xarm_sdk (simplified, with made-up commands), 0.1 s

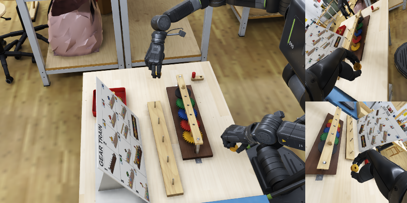R 579 -197 116, -1 0 -100, 40 92 -1, 21, tips 15 29 124, 24 65 125, 6 66 125, -10 41 57, -21 41 52. L 366 258 114, 0 0 -100, -60 80 0, 21, tips 15 -29 124, 24 -65 125, 6 -66 125, -10 -42 57, -22 -41 52. Base. Camera 739 968 1084, -8 -71 -70, -99 13 -2
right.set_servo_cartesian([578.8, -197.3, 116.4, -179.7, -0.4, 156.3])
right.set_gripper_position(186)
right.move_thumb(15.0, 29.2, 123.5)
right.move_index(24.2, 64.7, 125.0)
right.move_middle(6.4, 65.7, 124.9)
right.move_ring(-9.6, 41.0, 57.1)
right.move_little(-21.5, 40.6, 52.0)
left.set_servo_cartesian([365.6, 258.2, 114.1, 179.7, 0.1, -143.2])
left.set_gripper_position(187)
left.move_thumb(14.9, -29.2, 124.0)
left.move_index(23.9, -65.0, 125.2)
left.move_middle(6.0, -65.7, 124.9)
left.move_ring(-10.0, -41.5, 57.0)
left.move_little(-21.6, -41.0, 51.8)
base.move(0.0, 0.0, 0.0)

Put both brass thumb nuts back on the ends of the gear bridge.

right.set_servo_cartesian([566.5, -194.8, 130.9, -179.8, -0.5, 174.2])
right.set_gripper_position(57)
right.move_thumb(16.7, 46.5, 118.2)
right.move_index(22.8, 57.1, 122.4)
right.move_middle(6.0, 55.9, 121.3)
right.move_ring(-9.7, 41.1, 56.6)
right.move_little(-21.2, 40.7, 51.9)
left.set_servo_cartesian([377.8, 249.9, 128.1, 179.6, -0.2, -125.7])
left.set_gripper_position(57)
left.move_thumb(16.4, -47.2, 118.1)
left.move_index(22.0, -55.9, 122.1)
left.move_middle(5.4, -56.2, 121.1)
left.move_ring(-10.0, -42.3, 55.6)
left.move_little(-21.6, -41.9, 50.9)
base.move(0.1, 0.0, 0.0)
